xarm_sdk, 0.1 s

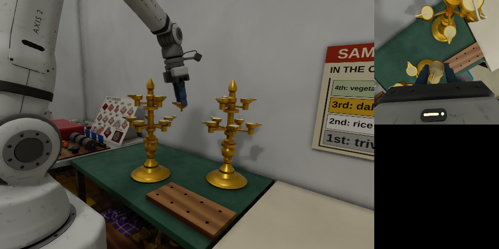R 543 18 306, 18 -12 -98, -52 -85 1, 38. Camera -26 -438 369, 78 59 -20, 61 -79 3
arm.set_servo_cartesian([542.5, 17.5, 305.7, 179.7, -12.2, -31.6])
arm.set_gripper_position(296)

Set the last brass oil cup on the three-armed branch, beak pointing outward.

arm.set_servo_cartesian([558.6, 44.8, 321.5, 179.7, -12.2, -49.1])
arm.set_gripper_position(205)
